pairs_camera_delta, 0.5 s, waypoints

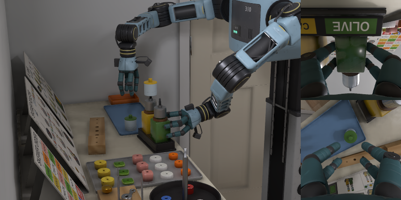R -82 -37 1917, 2 95 30, -23 29 -93, 39, tips 19 -27 131, 19 28 131, -19 28 131, -19 -27 130. L 51 98 1775, -91 33 -26, 35 27 -90, 49, tips 19 33 130, 19 -32 131, -19 -32 131, -19 33 131. Base. Camera 1521, -2 -95 -30

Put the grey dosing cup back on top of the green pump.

R: position x=+2 y=+56 z=+17 rotation rx=-0.2 ry=+0.1 rz=+0.3 thumb thumb_x=+0 thumb_y=+0 thumb_z=+0 index index_x=+0 index_y=+1 index_z=+0 middle middle_x=+0 middle_y=+0 middle_z=+0 ring ring_x=+0 ring_y=+0 ring_z=+0 | L: position x=+0 y=+0 z=+0 rotation rx=+0.1 ry=+0.1 rz=+0.1 grip=-15 thumb thumb_x=+0 thumb_y=-28 thumb_z=-8 index index_x=+1 index_y=+45 index_z=-21 middle middle_x=-1 middle_y=+45 middle_z=-20 ring ring_x=+1 ring_y=-44 ring_z=-21
